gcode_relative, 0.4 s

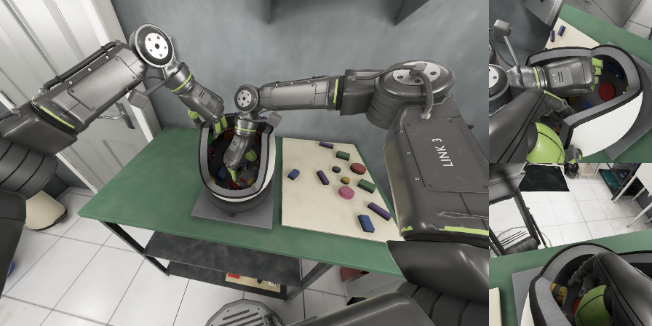R 427 -117 135, -11 -34 -93, -39 88 -28, 23, tips 15 20 124, 15 73 125, 7 43 74, -10 41 64, -22 40 58. L 534 -21 250, 42 1 -91, 46 86 22, 26, tips 10 -23 123, 25 -64 126, 3 -63 126, -10 -43 56, -22 -41 51. Base. Camera 106 -20 506, 71 -18 -68, -24 -97 0

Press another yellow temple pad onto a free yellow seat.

T1 G91 G1 X5.2 Y0.5 Z2.9 A0.0 B0.1 C0.0 S23.3
T1 M100 (ring) 0.0 -1.0 0.9
T2 G91 G1 X0.0 Y0.0 Z0.0 A0.0 B0.0 C0.0 S11.1
